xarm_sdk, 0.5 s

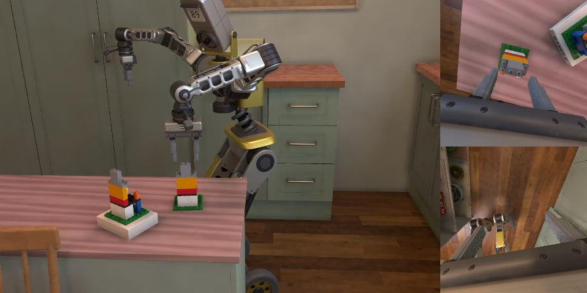R 389 -309 254, 0 0 -100, 0 -100 0, 110. L 329 504 175, 0 0 -100, 96 -29 0, 56. Base. Camera 634 1824 725, -28 -89 -36, -95 31 -3
right.set_servo_cartesian([388.7, -308.9, 253.8, 180.0, 0.0, 0.0])
right.set_gripper_position(850)
left.set_servo_cartesian([329.2, 503.6, 175.0, -179.9, 0.1, 73.1])
left.set_gripper_position(436)
base.move(0.0, 0.0, 0.0)

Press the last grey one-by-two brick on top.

right.set_servo_cartesian([388.6, -309.0, 253.8, 180.0, 0.0, 0.0])
left.set_servo_cartesian([305.2, 466.4, 218.4, -180.0, 0.1, 73.1])
left.set_gripper_position(578)
